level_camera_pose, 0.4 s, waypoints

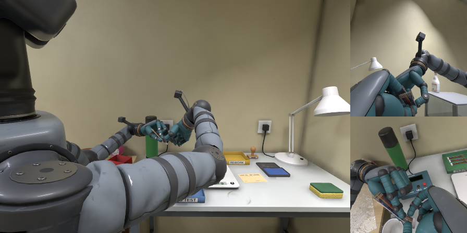R -45 243 661, -75 65 -7, 21 33 92, 4, tips 17 33 107, 19 59 108, 6 45 64, -10 42 57, -21 41 52. L -54 226 674, 47 37 -80, -72 68 -11, 0, tips 15 -37 125, 17 -49 125, 6 -44 72, -10 -40 64, -21 -39 58. Camera 471, 0 20 98, 100 0 0
R489561415425565493521533592004t500500500i500500500m500500500r500500500l500500500 L487556418547537420428568489000t500500500i500500500m500500500r500500500l500500500

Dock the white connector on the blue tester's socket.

R489561415425565493521533592002t501500500i500499500r500499500l501500500 Lt501489497i501505498m500500497r500500497l501499497
